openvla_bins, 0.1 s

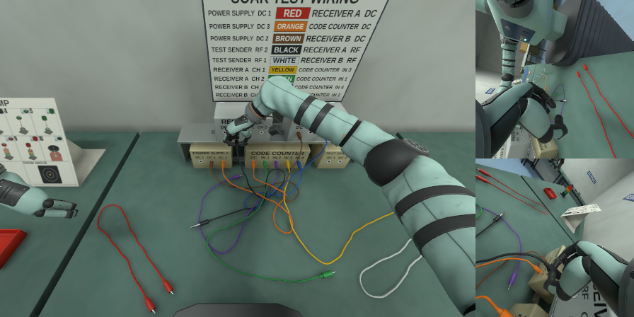R -4 -41 586, 0 63 77, -100 -1 1, 1, tips 15 29 90, 16 48 92, 6 37 53. L -352 106 382, 12 40 91, -94 -25 24, 8, tips 15 -25 90, 14 -55 92, 5 -36 62. Base. Head 0 39. Camera 553, 0 -68 -73

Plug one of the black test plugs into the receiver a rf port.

127 127 129 123 129 129 0 128 128 128 128 128 128 128 128 128 128 128 128 128 128 128 27 128 128 128 128 128 128 128 128 128 128 128 128 128 128
